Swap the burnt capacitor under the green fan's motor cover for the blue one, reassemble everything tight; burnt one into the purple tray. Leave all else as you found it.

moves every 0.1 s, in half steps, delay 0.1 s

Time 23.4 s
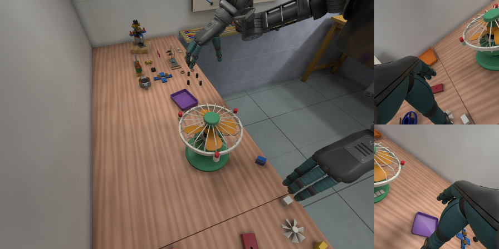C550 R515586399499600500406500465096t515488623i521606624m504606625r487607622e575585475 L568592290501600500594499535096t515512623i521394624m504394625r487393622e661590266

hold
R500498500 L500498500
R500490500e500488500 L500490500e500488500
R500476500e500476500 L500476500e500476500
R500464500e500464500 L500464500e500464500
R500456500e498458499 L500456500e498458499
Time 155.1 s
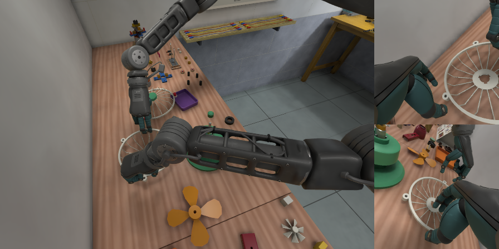C550 R466616352499600500507501400051t515513624i524580625m506580626r490541565e513541446 L471620303501600506600499500029t515483624i515423625m507456572r490459564e584562276

R607430468498504499500 L601440478527548496500e574482405
R604428468499504497500 L602438481528550494500m500500501
R606428469501504498500 L601438478527548491500
R609432468501504498500 L600442482526546489500
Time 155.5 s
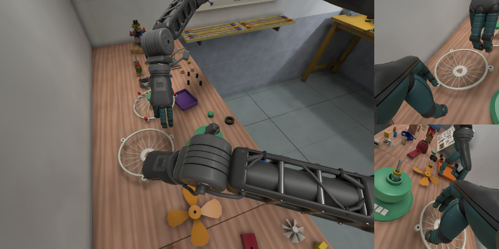C550 R485604347499600500504500400051t515514624i524580625m506580626r490541566e513538452 L489609301507598520596499471028t515483624i515423625m507456574r490459566e596559263

R610442469498504499500 L590446483524544488500
R609476468498504499500 L572456488519538490500
R598512472501504498500 L555468490514528491500
R564548481 L531482493508514493500
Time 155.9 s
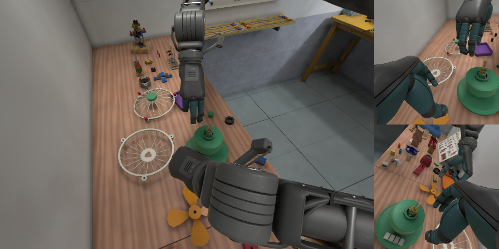C550 R510593339499600499501500400051t515514624i524580625m506580626r490541566e516541453 L509597298522592531581500442028t515483624i515423625m507456574r490459566e605554252

R526562493
R502548501 L499498502
hold
hold
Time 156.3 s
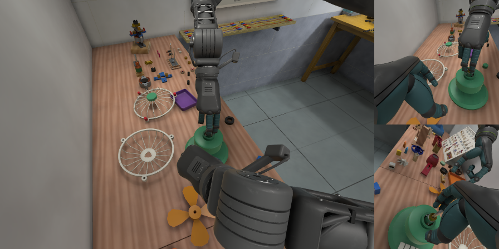C550 R515603338500600500500500400051t515514624i524580625m506580626r490541566e518545451 L512595297525591533579500439028t515483624i515423625m507456574r490459566e605553252

hold
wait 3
R498498499
hold
hold
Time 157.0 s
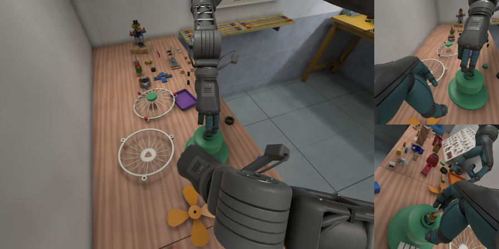C550 R515603338500600500501500400051t515514624i524580625m506580626r490541566e518545451 L512595297526591533579500439028t515483624i515423625m507456574r490459566e605553252

hold
R499512488
R500524478
R501530480
R500530491
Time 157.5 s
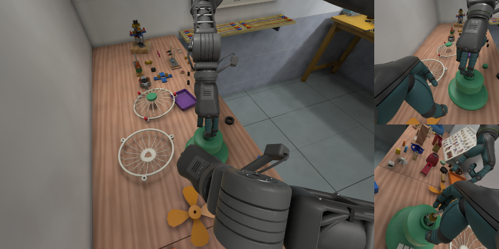C550 R515606335500600500501500400051t515514624i524580625m506580626r490541566e518547448 L512595297526591533579500439028t515483624i515423625m507456574r490459566e605553252

R500530500
R500528500
R502518501
hold
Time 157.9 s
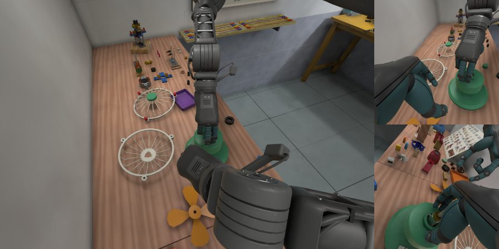C550 R515611335500600500501500400051t515514624i524580625m506580626r490541566e519548447 L512595297526591533579500439028t515483624i515423625m507456574r490459566e605553252

hold
hold
Rt500506500i500495500m500495500
hold
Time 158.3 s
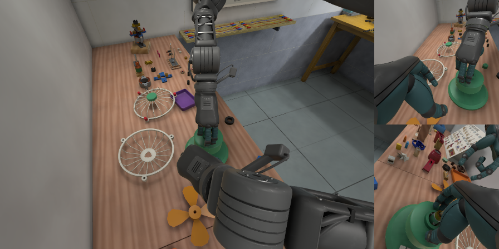C550 R515612335500600500501500400050t515514624i524579625m506579626r490541566e519548447 L512595297526591533579500439028t515483624i515423625m507456574r490459566e605553252

Ri500495500m500495500
Rt500504500i500495500m500495500
Rt500504500i500495500m500495500
Ri500495500m500495500
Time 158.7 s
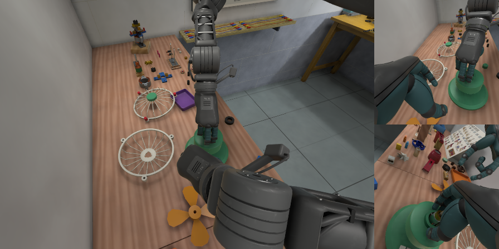C550 R515612335500600500501500400037t515520624i524572625m506572626r490541566e519548447 L512595297526591533579500439028t515483624i515423625m507456574r490459566e605553252

Rt499500500i500495500m500494500
Rt500503499i500498499m500498499
Rt500510498i499496499m500496498r500500498
Rt501518496i499494498m500494497r500500497
R500498500t501518496i499493498m500492497
R498486499i499492498m500491497r500500497
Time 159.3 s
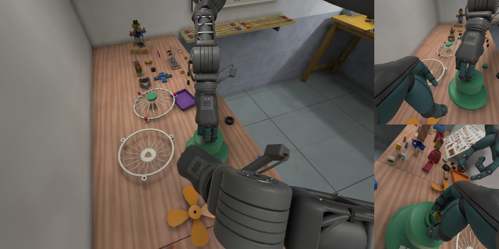C550 R515612335500600500501500400033t515522624i524570625m506571625r490541563e519548447 L512595297526591533579500439028t515483624i515423625m507456574r490459566e605553252

R498470499r500500497e489486503
R500448500e486480506
R500428500r500500497e483476507
R497402501e478470509
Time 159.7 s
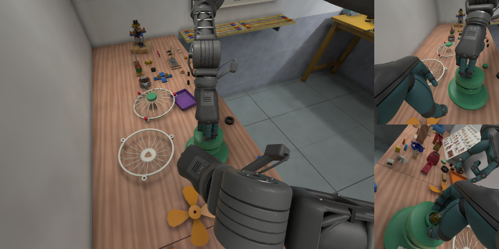C550 R515606335500600500501500400033t515522624i524570625m506570625r490541560e518546448 L512595297526591533579500439028t515483624i515423625m507456574r490459566e605553252

R493390510e475462514
R469418543r500501498e486454545
R444466577500500500500
R434526592
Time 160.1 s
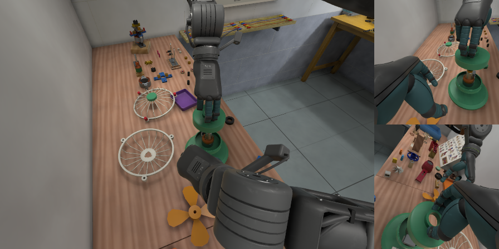C550 R511586340499600500500500400033t515522624i524570625m506570625r490541558e514536456 L512595297526591533579500439028t515483624i515423625m507456574r490459566e605553252

R442570582r500501499
R452602567
R457614557
R461618554
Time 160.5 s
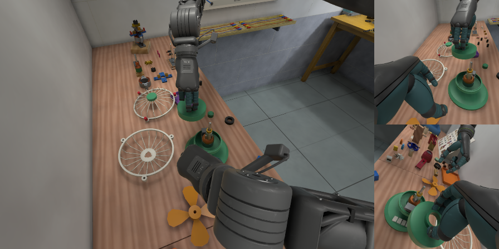C550 R500598354499600500501500400033t515522624i524570625m506570625r490542556e518535465 L512595297526591533579500439028t515483624i515423625m507456574r490459566e605553252

R465614550
R474600536
R485580519
R494552508
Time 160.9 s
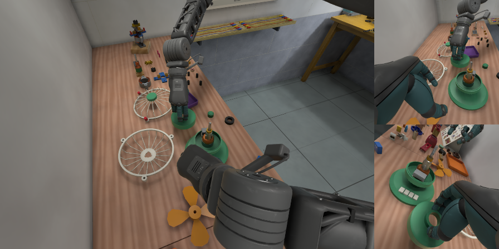C550 R493623365500600500501500400033t515522624i524570625m506570625r490542556e522541465 L512595297526591533579500439028t515483624i515423625m507456574r490459566e605553252

R497532501
R500520500
R500516500
R500510500
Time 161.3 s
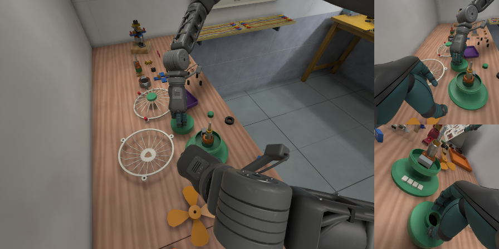C550 R492629366499600500501500400033t515522624i524570625m506570625r490542556e523543463 L512595297526591533579500439028t515483624i515423625m507456574r490459566e605553252

hold
hold
L506498532486486509500
L511492566472472515500
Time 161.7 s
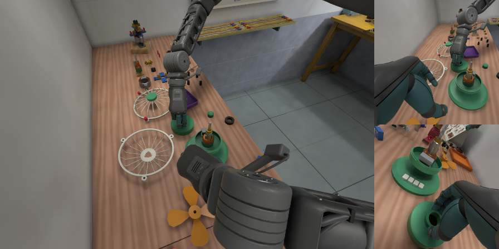C550 R492631366499600500501500400033t515522624i524570625m506570625r490542556e523543463 L512595297525591532580499440028t515483624i515423625m507456574r490459566e606553252

R502500501 L517488592465464520500e525498491
Re496494500 L516486596462462521500e497492492
L517486599459460519500e473510518
L513490601458458516500e453542561
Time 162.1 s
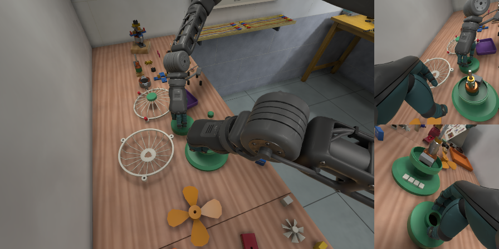C550 R492631365499600500501500400033t515522624i524570625m506570625r490542556e522542463 L514593315507599511592498462028t515483624i515423625m507456574r490459566e607554252

L511494605454456515500e437562600
L510498611450452510500e415564638
L509504617445450505500e395544660
L508538594455460504500e420524632
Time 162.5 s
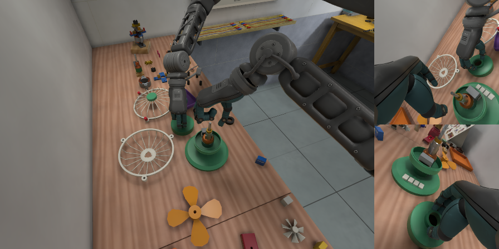C550 R492631365499600500501500400033t515522624i524570625m506570625r490542556e522543463 L516592336501598479600498493028t515483624i515423625m507456574r490459566e590565277

L505576556470474502500e465512585
L506596519e501512541
L503582506e512510515
Rt502517496r500501499 L499550502
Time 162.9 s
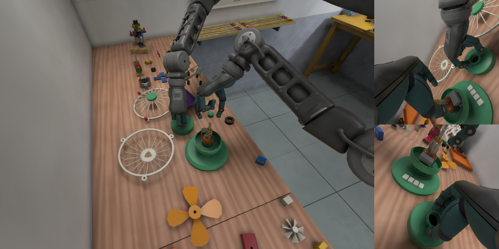C550 R492631365499600500501500400033t515522624i524570625m506570625r490542556e522542463 L517604346504592461600499510028t515483624i515423625m507456574r490459566e586567288

L498520499500500500500
hold
hold
Rt501513497i499493499m500493498
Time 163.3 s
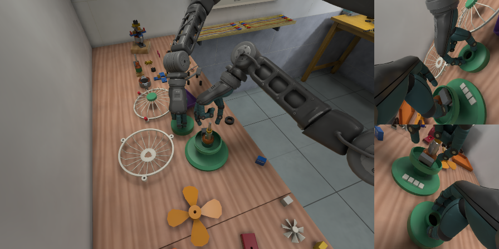C550 R492631365499600500501500400033t516522624i524570625m506570625r490543555e522542463 L517611346505592461600499510028t515483624i515423625m507456574r490459566e587568289

Rt500505499i500498499m500497499
Rt500499500i500501500m500501500
R500496500t500497500i500503500m500503500
R500486500t500495500i500505500m500505500
R499474497t500490500i500510500m500511500r500498504
R496458491t500492500m500509500r500499505
R490444481500496496500t500495500m500505500r500499505
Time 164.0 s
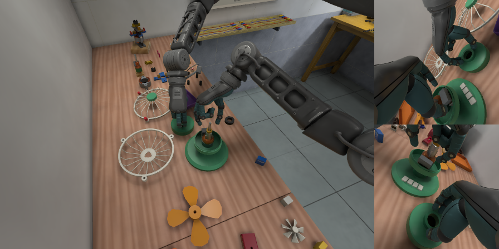C550 R492628365499600500501500400044t515517624i524576625m506576625r490543556e522541464 L517611346505592461600499510028t515483624i515423625m507456574r490459566e587568289

R483426451500486487500t500499500r500499506
R479414419502476479500r500499505
R484404400502468474500r500499504
R498404400504466471500r500499502
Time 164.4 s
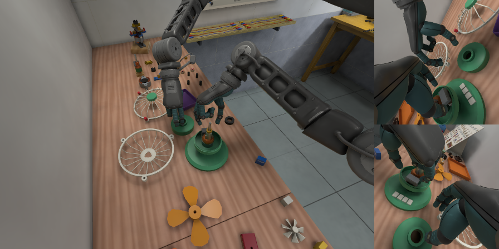C550 R489612353510600502512500401055t515512624i524581625m506581625r490541564e514539451 L517611346505592461600499510028t515483624i515423625m507456574r490459566e587568289

R518410408508464468500
R538420414511460465500r500500501e461480376
R570444421515454463500e475484370
R598470433519452463500
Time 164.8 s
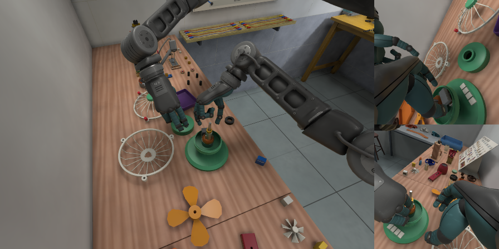C550 R494595337528595510535500406055t515512624i524581625m506581625r490540566e507537433 L517611346505592461600499510028t515483624i515423625m507456574r490459566e587568289

R618492455520456465500
R613502477518464473500
R573506495512480486500
hold
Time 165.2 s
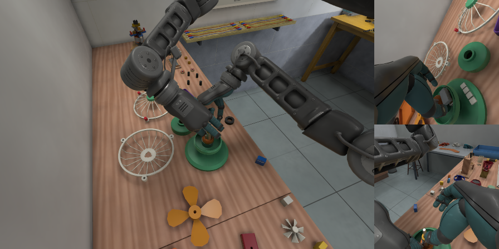C550 R516591328543584534562500421055t515512624i524581625m506581625r490540566e508538411 L517611346505592461600499510028t515483624i515423625m507456574r490459566e587568289

hold
hold
R504514497 L497512487
R506526497 L491526478
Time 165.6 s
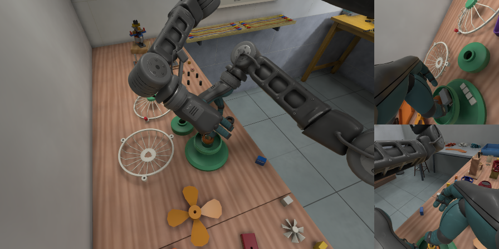C550 R520592328543582537564500423055t515512624i524581625m506581625r490540566e509539410 L517611346505592461600499510028t515483624i515423625m507456574r490459566e587568289

R506528497 L492534480
R502522496 L497530492
R500518500 L500520500
R500516500
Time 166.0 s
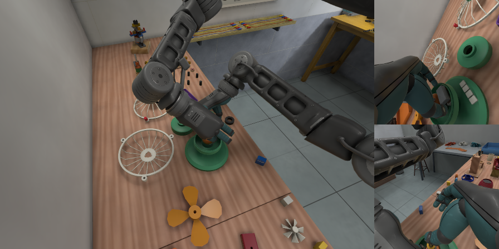C550 R520597327544582537564500423055t516511624i524581625m506581625r490540566e510541408 L516617343505592461600499510028t515483624i515423625m507456574r490459566e589568288

R502516501t498501500
Rt495501500
Rt493501501
Rt492502501
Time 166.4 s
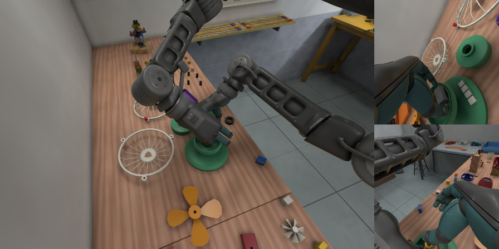C550 R520597327543582537564501423055t520511624i524581625m506581625r490540566e511541407 L516617343505592461600499510028t515483624i515423625m507456574r490459566e589568288

R504510505499500497500t491502501
Rt490502500
Rt489502500 L504500502
L505500503
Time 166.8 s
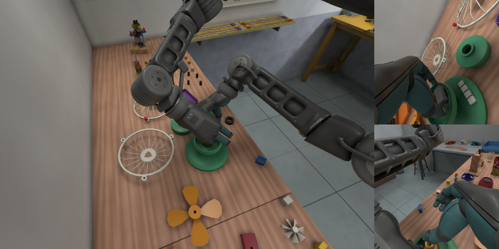C550 R520597327543582538564501423055t519512625i524581625m506581625r490540566e511541407 L516617343505592461600499510028t515483624i515423625m507456574r490459566e589568288

Rt488502499
Rt488502499
Rt487502498
hold
Rt486502499 Lt500495500i500504500
Rt486502499
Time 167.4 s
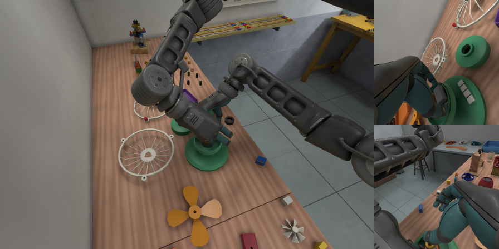C550 R520597327544582538564501423055t518512624i524581625m506581625r490540566e511541407 L516617343505592461600499510028t515483624i515423625m507456574r490459566e589569288

Rt485502499
Lt500496500i500503500
Rt485503499 Lt500496500i500503500
Rt485503499 Li500503500
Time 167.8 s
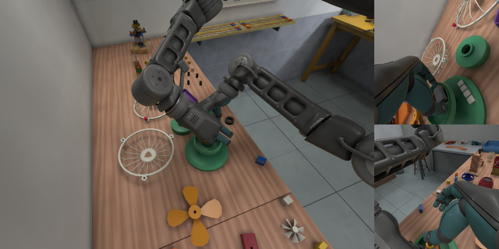C550 R520597327544582538564502423055t517512624i524581625m506581625r490540566e511541407 L516617343505592461600499510022t515478624i515427625m507456574r490459566e589569288

Rt484503499 Lt500496500i500503500
Lt500499500i500503500
Rt483503498 Lt500497499
Lt500489497i501510498m500500497r500500498
Lt501481494i502518495r500500497
Rt483503498 Lt502480494i503520494m500500497
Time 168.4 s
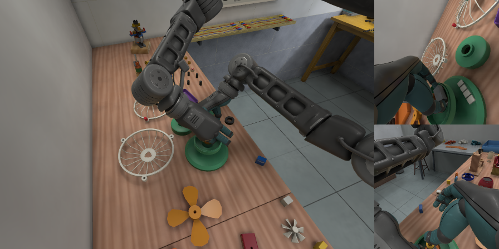C550 R520597327544582538564502423055t516512624i524581625m506581625r490540566e511541407 L516617343505592461600499510016t515474624i515431625m507456572r490459564e589569288

L500488500t502480494i503520494m500500497r500500497
L500466500m500500497r500500497
Rt482504498 L500456500m500500497
L500464500m500500497r500500497
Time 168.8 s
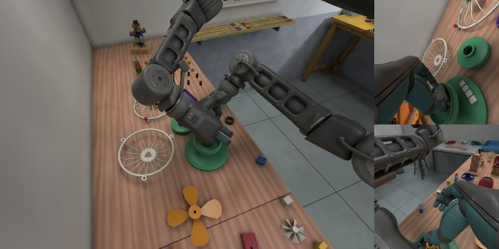C550 R520597327544582538564502423055t516512624i524581625m506581625r490540566e510541407 L516612343504592461600499510015t516473624i516431625m507456569r490459561e589568287

L502484501
Lm500500497r500499497
hold
Rt482504497 Lm500500497r500499498
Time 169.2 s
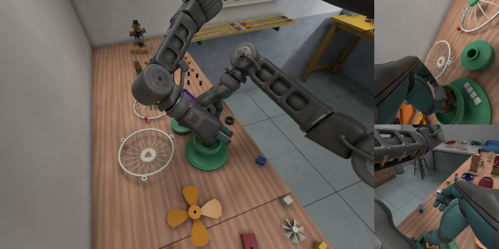C550 R520597327544582538564502423054t516512624i524581625m506581625r490540566e510541407 L516610343505592461600499510015t516473624i515431625m507456565r490458558e588568287

hold
Rt481504497
Lm500499499r500499499
R502514501t482504498 L500502496
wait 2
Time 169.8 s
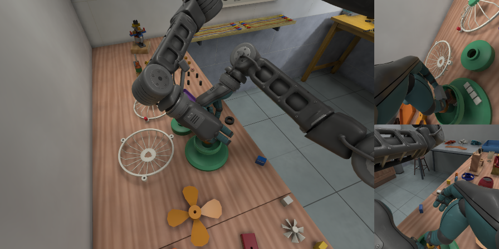C550 R520597327544582538564502423055t516512624i524581625m506581625r490540566e510541407 L516610343505592461600499510015t516473624i515431625m507455563r490457556e588568287

hold
Rt482504498 L565498531e520508506
L622498552t501481495i502519495e542518510
Rt482503499 L625506520e554516483
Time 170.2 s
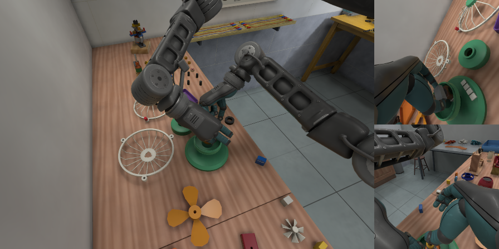C550 R520597327544582538564502423054t515512624i524581625m506581625r490540566e511540407 L528610348504592461600499510015t516473624i515431625m507455563r490457556e592570288

Rt483503499 L582520464
L562544449498502499500t501482495i503518495
Rt484503498 L565568475
Rt484504498 L565582496t501483495
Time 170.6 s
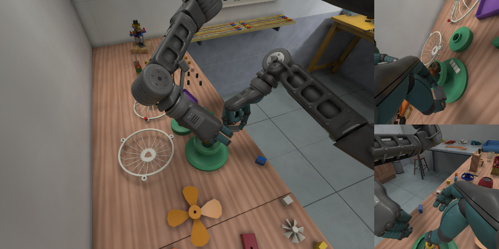C550 R520597327543582538564502423055t515512625i524581625m506581625r490540566e510540407 L541616342504592461600499509015t516473624i515431625m507455563r490457556e601570281

L553582498
Rt485503498 L533570497e520504501
Rt485503498 L516554499e505502503
Rt486503498 L503534499
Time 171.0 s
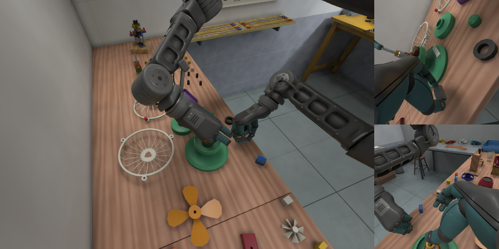C550 R520597327543582538564502423054t515512625i524581625m506581625r490540566e510540407 L551631342504592461600499508016t516473624i515431625m507455563r490457556e609572280

L502522501
Rt486502498 L503516499
L503514499
Rt487502498 L503510499
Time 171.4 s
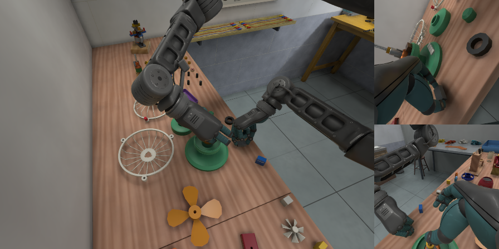C550 R520597327543582538564502423054t515512624i524581625m506581625r490540566e510540407 L551636342504592461600499509016t516473624i515431625m507455563r490457556e609572281

L502504501
hold
Rt487503499
Lt501487497i502513497
Rt488503500 Lt500496499i500505499
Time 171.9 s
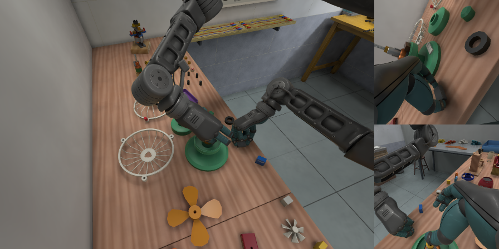C550 R520597327543582538564502423055t516512624i524581625m506581625r490540566e511540407 L551637342504592461600499509016t516473624i516431625m507455563r490457556e609572281

Lt500501500i500499500
L500500500500498500500t500503500i500497500
L502498501t500505500i500495500
L502488501500500500500t500511500i500490500m500501505r500502504
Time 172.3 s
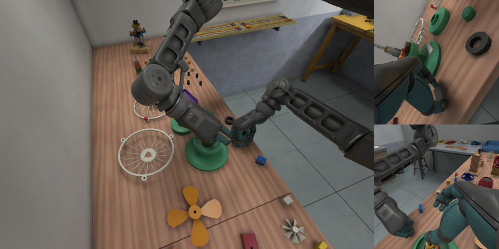C550 R520597327543582538564502423054t516512625i524581625m506581625r490540566e510540407 L551637342504592461600499509020t515477624i515428625m507455563r490457556e609572281

Rt488502499 L503476499t500509500i500493500m500501506r500501505
L501462498i500496500m500500506r500500506
L496452500m499500506r500501506
L478436502m499500505r500501505e478494495
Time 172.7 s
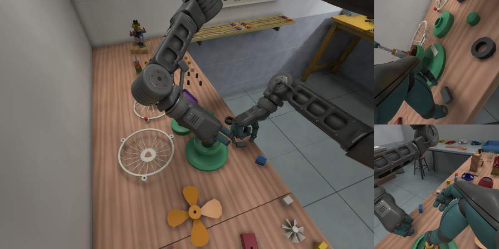C550 R520597327543582538564502423054t516512625i524581625m506581625r490540566e510540407 L551631342504592461600499509032t515485624i515421625m507456569r490458561e609572280

Rt488502499 L460422504m500501504e463494501
L441416510e453494512
L433424517m500500501e448496527
Rt488502499 L421448531e439496543
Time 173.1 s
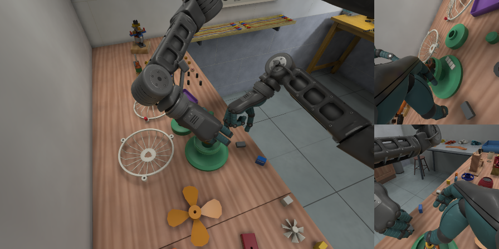C550 R520597327543582538564502423055t516512625i524581625m506581625r490540566e510540407 L541615344504592461600499509032t515486624i515421625m506457574r490459566e603571281

L414474536500498500500e438496554
L406494517e445490537
L412504488
Rt489501499 L442506477
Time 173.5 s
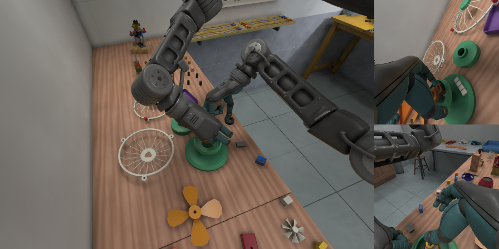C550 R520597327543582538564502423054t516512624i524581625m506581625r490540566e511540407 L520611347505592461600499510032t515486624i515421625m506456574r490459566e589569289

hold
hold
L502500501
L501502498t500495500i500505500
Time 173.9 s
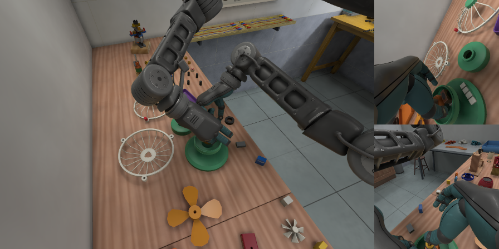C550 R520597327543582538564502423055t516512624i524581625m506581625r490540566e511540407 L517611346505592461600499510032t515486624i515421625m506456574r490459566e588568289

Rt488502499 L497514489
L495528479t500499500i500501500
L496534482t500495500i500505500m500500499
L499532493t500498500i500501500m500500501
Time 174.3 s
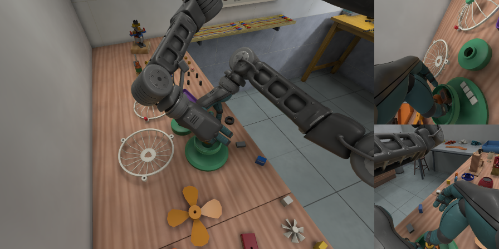C550 R520597327543582538564502423055t516512624i524581625m506581625r490540566e511540407 L516615343505592461600499510027t515482624i515424625m506456574r490459566e588568288

L502520501t500496500i500505500m500500499
Lt499500500i500499500m500500501
L503502499
Lt500501500
Lt500496500i499505500
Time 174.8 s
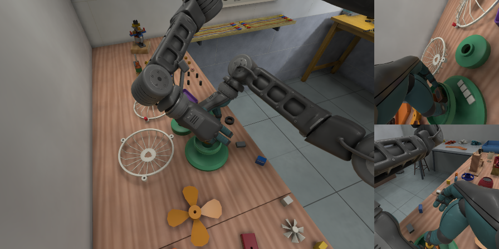C550 R520597327543582538564502423055t516512624i524581625m506581625r490540566e511540407 L516618343504592461600499510024t515480624i515426625m506456574r490459566e590569288

hold
Rt488503500 Li500505500
Lt500496500i500506500
Lt500496500i500506500
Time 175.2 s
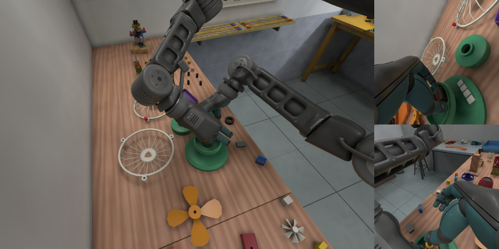C550 R520597327543582538564502423054t516512624i524581625m506581625r490540566e511540407 L516618343504592461600499510017t515476624i515431626m506457574r490459566e590569288

Li500506500
Lt500496499i501506498
Rt488502499 Lt501484496i502517495m500500497r500500498
Lt503473491i505527489r500500497
Lt503470489i505530488m500500497
Lt503469489i504530487m500500497r500500497
